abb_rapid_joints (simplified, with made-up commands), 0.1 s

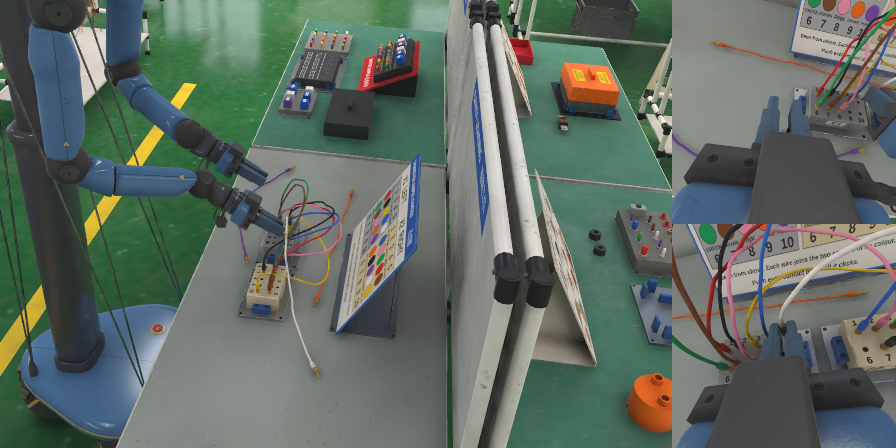R joints -27 -10 88 -52 -30 62, 522 -93 98, 88 -1 -48, -1 -100 0, 8. L joints -39 -21 105 -53 -44 66, 441 80 136, 87 0 -49, 0 -100 0, 16. Torso joints 806. Base. Camera 776 -1648 1189, -6 83 -56, 99 11 6
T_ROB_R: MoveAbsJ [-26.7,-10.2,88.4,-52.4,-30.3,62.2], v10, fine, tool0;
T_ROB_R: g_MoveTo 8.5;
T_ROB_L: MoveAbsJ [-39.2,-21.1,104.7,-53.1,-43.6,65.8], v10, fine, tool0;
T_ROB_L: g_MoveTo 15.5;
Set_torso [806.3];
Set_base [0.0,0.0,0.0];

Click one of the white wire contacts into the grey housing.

T_ROB_R: MoveAbsJ [-26.9,-9.8,86.8,-55.2,-29.6,65.1], v150, fine, tool0;
T_ROB_R: g_MoveTo 0.0;
T_ROB_L: MoveAbsJ [-39.3,-21.1,104.7,-53.2,-43.6,65.9], v10, fine, tool0;
Set_base [-0.1,0.0,0.0];
